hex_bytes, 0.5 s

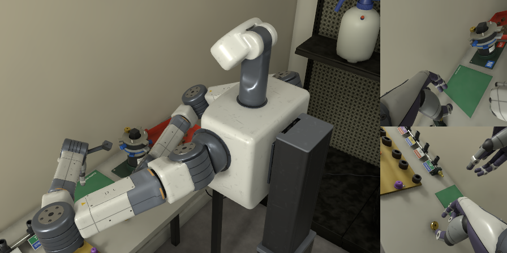R -238 1172 1077, 1 100 0, -97 0 26, 20, tips 15 23 125, 15 71 125, 7 44 74, -10 40 66, -21 39 60. L -373 1046 1101, 0 100 0, 43 0 -90, 38, tips 15 -20 124, 24 -73 125, 6 -73 125, -9 -40 66, -22 -39 59. Base. Camera 1227, -1 61 80, 100 1 0

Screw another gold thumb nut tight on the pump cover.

7FD7F8823800800800CB98008008008008008008008008008008008008008008008008008008008008009B7800800800800800800800800800800800800800800800800800800
